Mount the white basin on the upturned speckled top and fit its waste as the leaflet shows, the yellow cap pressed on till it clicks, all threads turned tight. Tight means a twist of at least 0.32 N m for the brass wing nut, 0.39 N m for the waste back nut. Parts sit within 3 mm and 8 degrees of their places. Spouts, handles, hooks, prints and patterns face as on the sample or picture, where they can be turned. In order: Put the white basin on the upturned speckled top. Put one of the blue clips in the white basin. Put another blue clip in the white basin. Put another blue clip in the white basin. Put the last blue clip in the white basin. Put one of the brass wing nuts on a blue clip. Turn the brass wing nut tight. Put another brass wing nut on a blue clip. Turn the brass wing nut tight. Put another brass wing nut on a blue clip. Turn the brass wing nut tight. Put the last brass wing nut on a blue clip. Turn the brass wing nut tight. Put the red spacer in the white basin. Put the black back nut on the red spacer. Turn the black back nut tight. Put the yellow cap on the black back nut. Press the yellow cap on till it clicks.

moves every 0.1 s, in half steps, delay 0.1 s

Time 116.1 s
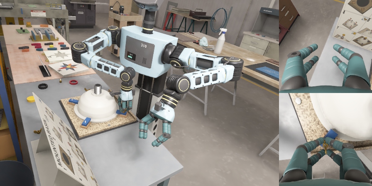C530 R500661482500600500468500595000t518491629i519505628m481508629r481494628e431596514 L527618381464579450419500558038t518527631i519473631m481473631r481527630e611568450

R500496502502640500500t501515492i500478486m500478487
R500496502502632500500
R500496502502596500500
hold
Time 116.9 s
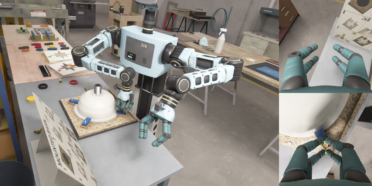C530 R500661482501600500563499578000t519491629i519505628m481508629r481494628e432602516 L527618380464579450419500558038t518527631i519473631m481473631r481527630e611568450

Rt500508496i500488493m500488494r500512493
R499496502498494500500t501500500i500501500m500501500r500501500
R499496502498478500500t500498500i500502500m500502500r500498500
R499496502498458500500t500496500i500504500m500504500r500496500
R501496504500426500500t500488501i500512501m500511501r500488501
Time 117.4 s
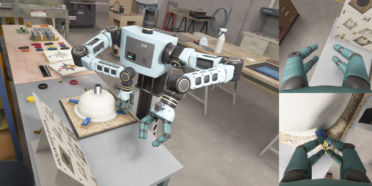C530 R500660482500600500558500581003t519489629i519508629m481511630r481492629e431601516 L527618380464579450419500558038t518527631i519473631m481473631r481527630e611568450

R500498502500398500500t500487501i500518501m500514501r500482501
R499498502500378500500t500489501i500518501m500512501r500483501
R499500502498370500500i500510501r500491501
R499500504498366500500i500503501
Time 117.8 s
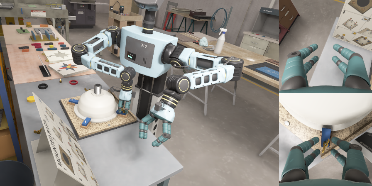C530 R500660482501600500505500600033t519476630i519525630m481523631r481475630e431598515 L527618380464579450419500558038t518527631i519473631m481473631r481527630e611568450

R501498504498366500500
R499498504500364500500
R499498502500364500500
R499498502500366500500t500499501
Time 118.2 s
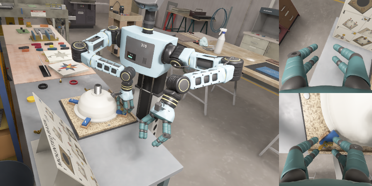C530 R500660482500600500435501576035t519475630i519526631m481525631r481474631e431594514 L527618380464579450419500558038t518527631i519473631m481473631r481527630e611568450

R499500502498366500500
R500500502498366499500m500501500
R501498504498364500500
R500498502500364500500
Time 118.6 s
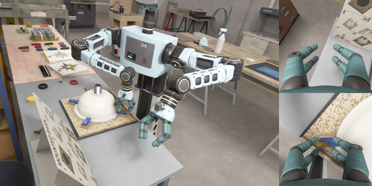C530 R500660482501600500400501510036t519474631i519526631m481525631r481474631e431591513 L527618380464579450419500558038t518527631i519473631m481473631r481527630e611568450

R499498502500364500500
R499500502500366500500
R499500502498372500500
R499500504498408500500
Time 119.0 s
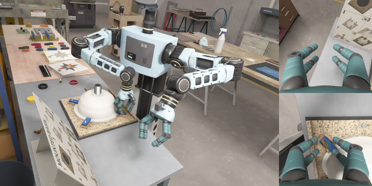C530 R500660482501600500421500438036t519474631i519526631m481526631r481474631e432588512 L527618380464579450419500558038t518527631i519473631m481473631r481527630e611568450

hold
R500498502500480500500
R500498502
hold
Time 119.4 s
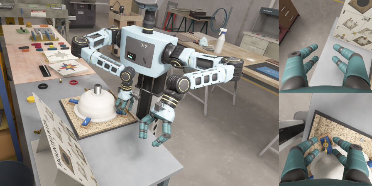C530 R500660482500600500444500417036t519474631i519526631m481526631r481474631e432586512 L527618381464579450419500558038t518527631i519473631m481473631r481527630e611568450

hold
R499500504500502498500t500506500i500495500m500496501r500505501
R499502504r500505501
Rt500506500i500495500m500496500r500505500
R499500502500498500500t500506500i500495500m500495500r500506500
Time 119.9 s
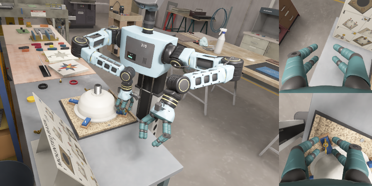C530 R500660482501600500444500417029t519478631i519523631m481524631r481477632e432586512 L527618380464579450419500558038t518527631i519473631m481473631r481527630e611568450

Rt500506500i500495500m500494500r500506500
R499498502500496500500t500506500i500495500r500506500
Rt500506500i500495500m500495500r500506500
Rt500506500i500495500m500495500r500506500
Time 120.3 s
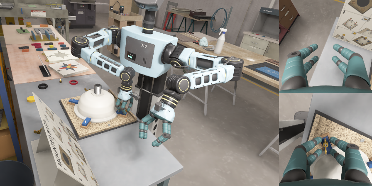C530 R500660482501600500445500416017t519485631i519517631m481518631r481483632e432587512 L527618380464579450419500558038t518527631i519473631m481473631r481527630e611568450

Rt500506500i500495500m500495500r500506500
Rt500506500i500495500m500495500r500506500
Rt500506500i500495500m500495500r500506500
R500500502500506500500t499501500i500495500m500495500r500506500
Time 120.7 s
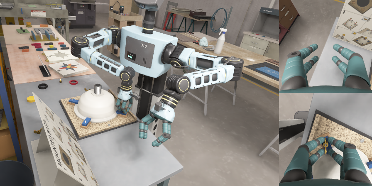C530 R500660482501600500446500416005t519491632i519512631m481513631r481490632e432586512 L527618380464579450419500558038t518527631i519473631m481473631r481527630e611568450

R499500502500524500500t499500499i500495500m500495500
R498500500500548500500t500504498i500498499m500498499r500503498
R499500502500578500500t500517492i500482490m500481490r500519489
R499500502500602500500t500527484i500468478m500466477r500534476
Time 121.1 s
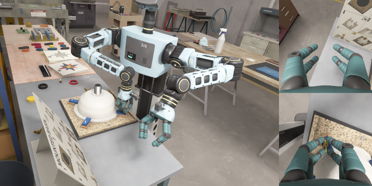C530 R500660482501600500437501423001t518491632i519509632m481510632r481493632e432587512 L527618380464579450419500558038t518527631i519473631m481473631r481527630e610568450

R499500502500618500500t500533477i500459465m500459465r500542463
R498500500500624500500t500531478i500460466m500460466r500541464
R498498500502626500500
R497498503502626500500r500540465
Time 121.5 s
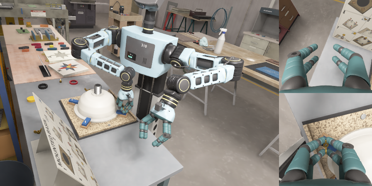C530 R501661482501600500404501473000t519495631i519508631m481508631r481495631e431589512 L527618380464579450419500558038t518527631i519473631m481473631r481527630e610568450

R497498503500620500500
R497498503500612502500
R497498503500594502500
R497498503502576500500
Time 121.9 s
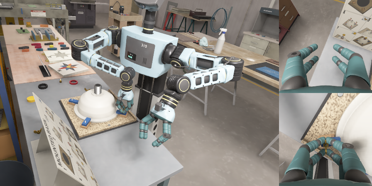C530 R501661482501600499408501539000t519494631i519507630m481508631r481495631e431592513 L527618380464579450419500558038t518527631i519473631m481473631r481527630e610568450

R497498503500556500500
R497498505500540500500
hold
hold
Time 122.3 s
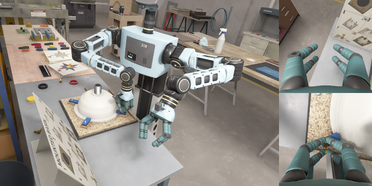C530 R501661482501600499428501569000t518494631i519507630m481509631r481496631e431594514 L527618380464579450419500558038t518527631i519473631m481473631r481527630e610568450

hold
R497498505
hold
hold
R497498505502544500500i500462468m500459465r500538466
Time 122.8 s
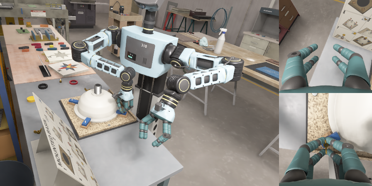C530 R501661482501600499431501572000t518494631i519507630m481509631r481496631e431594514 L527618380464579450419500558038t518527631i519473631m481473631r481527630e610568450

R497498505502584500500
R497498505502608500500
R497498505502610500500
R497498505500596500500
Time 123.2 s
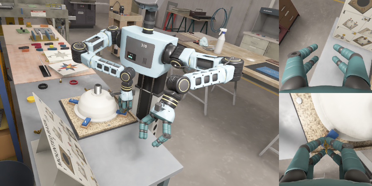C530 R500661482501600500465501594000t518493631i519506630m481510631r481497630e431595514 L527618380464579450419500558038t518527631i519473631m481473631r481527630e610568450

R497498505500580500500i500464470r500536468
R498498507502560500500
R499498506502542500500t502533477i499465471m499456463r499535469
R499498506501528498500t502534477r499534470
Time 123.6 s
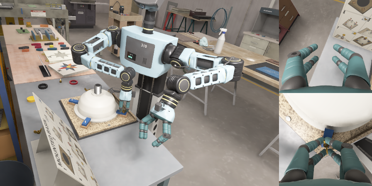C530 R500661482500600499505501600000t517491632i519504630m481512631r481498630e431598515 L527618380464579450419500558038t518527631i519473631m481473631r481527630e611568450

Ri499466472r499534470
hold
R499498506500506500500
hold
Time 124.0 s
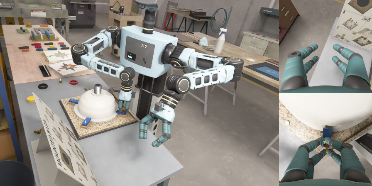C530 R500661482501600500512500599000t518491632i519504630m481512631r481498630e431598515 L527618380464579450419500558038t518527631i519473631m481473631r481527630e611568450

hold
Rt501519491i499481489m499473486r499519488
R499496506t500499500i500499500m500501500r500501500
Rt500498500i500502500m500502500r500498500
R499494504t500496500i500504500m500504500r500496500
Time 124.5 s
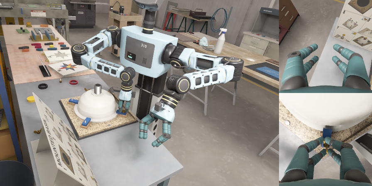C530 R500660482500600499513500599000t518489632i519505630m481513632r481497631e431598515 L527618380464579450419500558038t518527631i519473631m481473631r481527630e611568450

R497476503t501492499i500511500m500508499r500487499
R491452498i500511500m500508499r500485499
R475428483500496498500i500509500m500503499r500489500
R455412466500492498500t500499500i500505501m500499500
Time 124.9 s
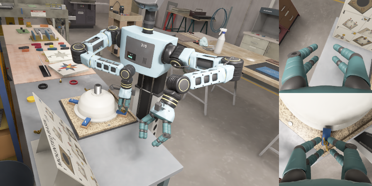C530 R500656481501600500514500599017t518481632i519514630m481520631r481485630e430597515 L527618381464579450419500558038t518527631i519473631m481473631r481527630e611568450

R431408453499488496500t500501500m500497500r500499501
R411410448499486496500
R394420452497484497500
R383430461498484499500
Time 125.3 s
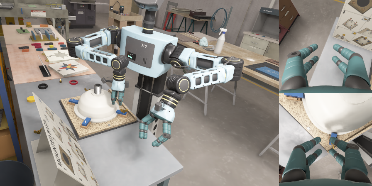C530 R488641474503600499508500600020t518481631i519518631m481518631r481482631e425590517 L527618380464579450419500558038t518527631i519473631m481473631r481527630e611568450

R372442472498484499500
R367454485498484499500
R360468501496484501500
R358482516496484501500
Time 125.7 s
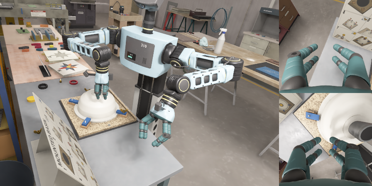C530 R467632469505600498499502600020t518482631i519518631m481518631r481482631e416585526 L527618380464579450419500559038t518527631i519473631m481473631r481527630e611568450

R360498532496486501500
R363510544497488503500
R367522555497490503500
R372530564499490502500
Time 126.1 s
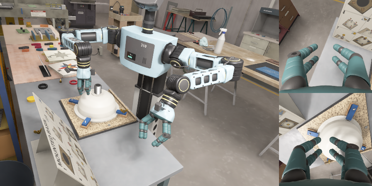C530 R444632473505600496491504599020t518482631i519518631m481518631r481482631e407584541 L526618381464579450419500559038t518527631i519473631m481473631r481527630e611568450

R377538571499490502500
R382544574499490504500
R392546572497492505500
R401546565497492505500
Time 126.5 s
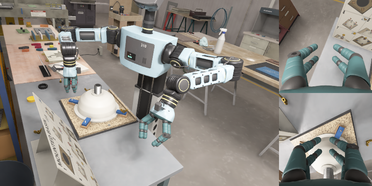C530 R424638484504600495485505599020t518482631i519518631m481518631r481482631e402586559 L526618381464579450419500559038t518527631i519473631m481473631r481527630e611568450

R416540551499492502500
R433532539
R458520523500496502500
hold
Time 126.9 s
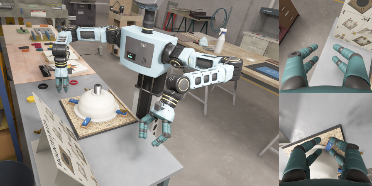C530 R411644493503600494481506598020t518482631i519518631m481518631r481482631e401587571 L526617381464579450419500559038t518527631i519473631m481473631r481527630e611568450

hold
hold
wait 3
R502498500
hold
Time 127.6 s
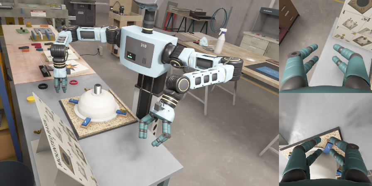C530 R409645493502600495480506598020t518482631i519518631m481518631r481482631e401587573 L526618381464579450419500558038t518527631i519473631m481473631r481527630e611568450

hold
hold
hold
B500501504
B500503516
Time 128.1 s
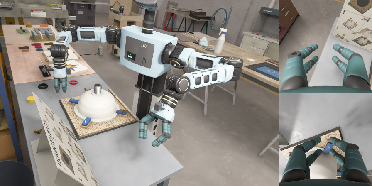C530 R409645493502600495480506598020t518482631i519518631m481518631r481482631e401587572 L527618381464579450419500558038t518527631i519473631m481473631r481527630e611568450

B500507532
B500511548
B499513559
B499514566
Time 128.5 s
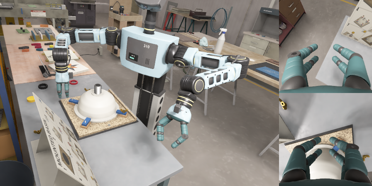C530 R419645478503600495470506595020t518482631i519518631m481518631r481482631e402587560 L547617380470579446413500549038t518527631i519473631m481473631r481527630e621568456

B499515568
B499514564
B499512556
B499509544
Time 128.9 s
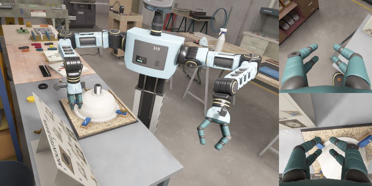C530 R441645455504600496452505587020t518482631i519518631m481518631r481482631e408587532 L587618384481579442405500531038t518527631i519473631m481473631r481527630e643568473

B500506529
B500503512
hold
hold
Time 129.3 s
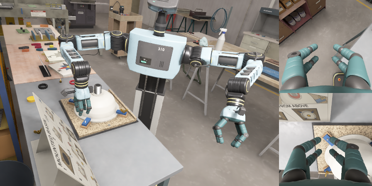C530 R450645448504600496445505584020t518482631i519518631m481518631r481482631e413587519 L600618387485579440403500524038t518527631i519473631m481473631r481527630e652568483

hold
hold
hold
hold
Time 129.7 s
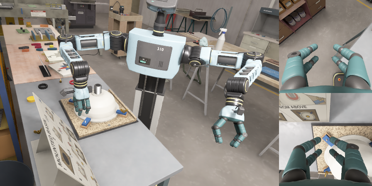C530 R449645448504600496445506584020t518482631i519518631m481518631r481482631e413587519 L600617387485579440403500524038t518527631i519473631m481473631r481527630e652568483

hold
hold
R476500502500498500500
R450504504
R417508514500496498500
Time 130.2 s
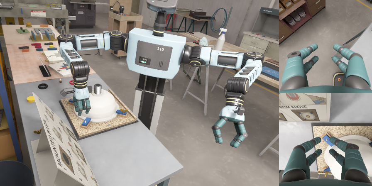C530 R449645448504600496445506583020t518482631i519518631m481518631r481482631e412587519 L600618387485579440403500524038t518527631i519473631m481473631r481527630e652568483

R396514528498494499500
R378520538498492499500
R371526544498492500500
R367532537498490500500
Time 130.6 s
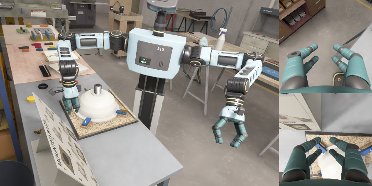C530 R434647451505600495443507582020t518482631i519518631m481518631r481482631e410587528 L600618387485579440403500524038t518527631i519473631m481473631r481527630e652568483

R369538522498490500500
R383544485498488500500
R403546450498486500500
R437540421498486500500
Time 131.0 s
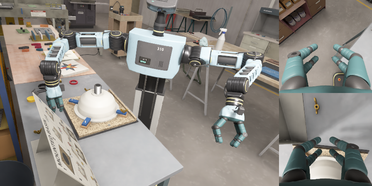C530 R412653455506600495438508578020t518482631i519518631m481518631r481482631e409587533 L600617387485579440403500524038t518527631i519473631m481473631r481527630e652568483

R467532409497488503500
R489524420497490503500
R499518438497492503500
R504510464
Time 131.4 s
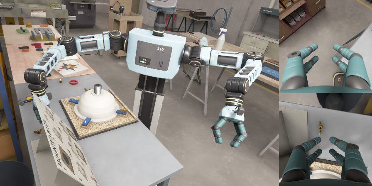C530 R403660442507600495433509573020t518482631i519518631m481518631r481482631e413591520 L600618387485579440403500524038t518527631i519473631m481473631r481527630e652568483

R504504483
hold
hold
hold
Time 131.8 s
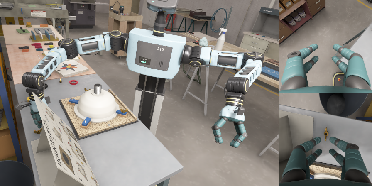C530 R404661437506600494431509572020t518482631i519518631m481518631r481482631e415592515 L600617387485579440403500524038t518527631i519473631m481473631r481527630e652568483

R494508493500504502500
R486516487500506502500
R483522481499510502500
R483526481498510500500
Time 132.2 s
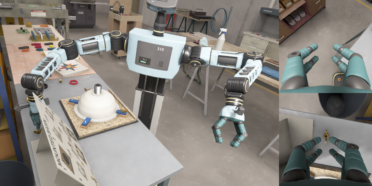C530 R402663436506600494433508573020t518482631i519518631m481518631r481482631e416593513 L600617387485579440403500524038t518527631i519473631m481473631r481527630e652568483

R486528487498508500500
R493532496
R498526500
R500520502
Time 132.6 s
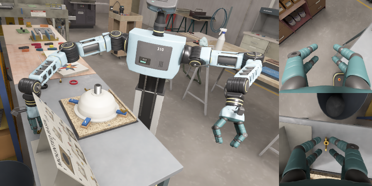C530 R400668433506600493436509576020t518482631i519518631m481518631r481482631e418595509 L600618387485579440403500524038t518527631i519473631m481473631r481527630e652568483

hold
hold
hold
hold
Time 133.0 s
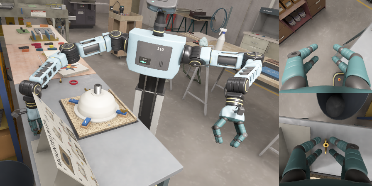C530 R400670433505600493436509576020t518482631i519518631m481518631r481482631e419596509 L600617387485579440403500524038t518527631i519473631m481473631r481527630e652568483

R501500504t500506500i500495500m500495500r500505500
R501500504500502500500
Rt500506500i500495500m500495500r500505500
R501500504t500506500i500495500m500495500r500505500
Rt500506500i500495500m500495500r500505500
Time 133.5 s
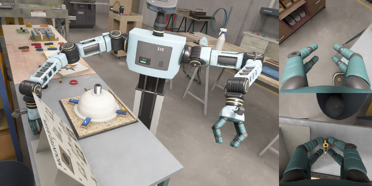C530 R400670433505600493436509577010t518488632i519513631m481513631r481487631e419596509 L600617387485579440403500524038t518527631i519473631m481473631r481527630e652568483

Rt500506500i500495500m500495500r500505500
Rt500505500i500495500m500495500r500505500
R501496504t500501499i500499500m500495500r500505500
R502482508500498500500t500504498i500495498m500496498r500504498
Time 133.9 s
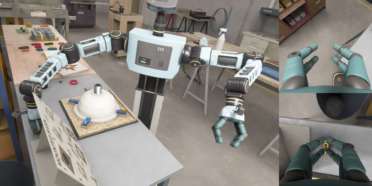C530 R400670434505600493436509577001t518493632i519510632m481509632r481491632e419596509 L600617387485579440403500524038t518527631i519473631m481473631r481527630e652568483

R502464518500494500500t500507496i500490495m500492495r500509495e484478520
R511448545500488500500t500510495i500485493m500487493r500513493
R521440571500480500500
R540442589500470500500t500509496
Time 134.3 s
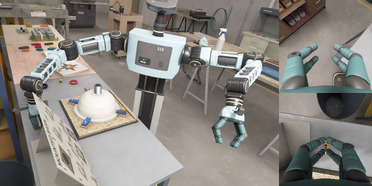C530 R401664437505600493433508574000t518494631i519509631m481508631r481493631e416593513 L600618387485579440403500524038t518527631i519473631m481473631r481527630e652568483

R556444593500464502500
R572450585502460501500
R584452572503458503500
R593458553503456503500
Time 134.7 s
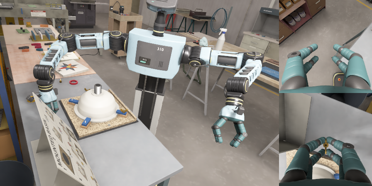C530 R410656451504600494420507559000t518494631i519509631m481508631r481493631e410588529 L600617387485579440403500524038t518527631i519473631m481473631r481527630e652568483

R602462537503456503500
R609468523503456503500
R612472510503456503500
R614482501505456503500
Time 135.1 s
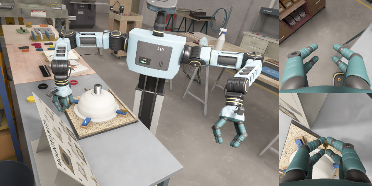C530 R427650457503600496408504538000t518494631i519509631m481508631r481493631e409586534 L600617387485579440403500524038t518527631i519473631m481473631r481527630e652568483

R614490493505456503500
R605504491505460503500
R591514494503464503500e515508443
R570522499502472501500e514510455
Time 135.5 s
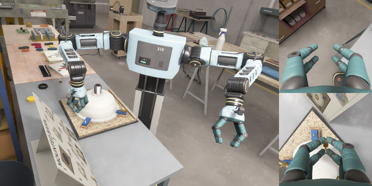C530 R444649456501600499401501515000t518494631i519509631m481508631r481493631e410588526 L600618387485579440403500524038t518527631i519473631m481473631r481527630e652568483

R548522505502478501500e509508471
R528516505
hold
hold
